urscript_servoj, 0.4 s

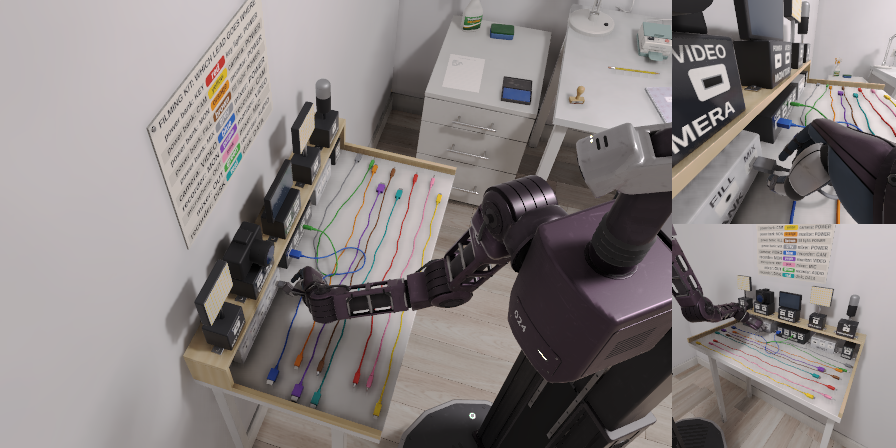R joints 2 13 16 73 -42 -68 141, 376 -477 828, 49 -41 -77, -64 -77 0, 11, tips 13 22 104, 13 56 105, 6 36 62, -8 33 55, -18 32 50. Torso joints 823. Base. Camera 555 289 2048, -22 -58 -78, -93 36 0
servoj([0.0351, 0.2189, 0.2738, 1.2786, -0.7315, -1.1850, 2.4695])
rq_move(220)
set_thumb([0.013, 0.022, 0.104])
set_index([0.013, 0.056, 0.105])
set_middle([0.006, 0.036, 0.062])
set_ring([-0.008, 0.033, 0.055])
set_little([-0.018, 0.032, 0.050])
set_torso([0.823])
set_base([0.000, 0.000, 0.0000])

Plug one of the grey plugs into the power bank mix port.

rq_move(245)
set_thumb([0.013, 0.028, 0.104])
set_index([0.013, 0.050, 0.105])
set_middle([0.006, 0.036, 0.063])
set_ring([-0.008, 0.034, 0.055])
set_base([0.000, 0.000, 0.0001])
